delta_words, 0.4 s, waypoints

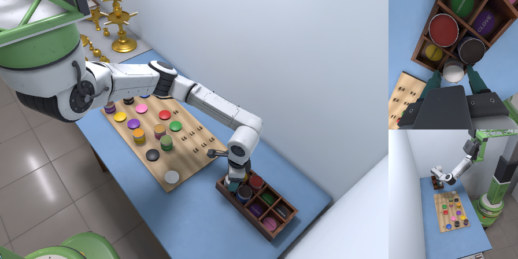R 160 857 461, 0 100 0, -7 0 -100, 64. Base. Camera 935, 2 78 63, 100 -3 0

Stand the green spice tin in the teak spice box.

R left 31 up 50 away 23 cw 1
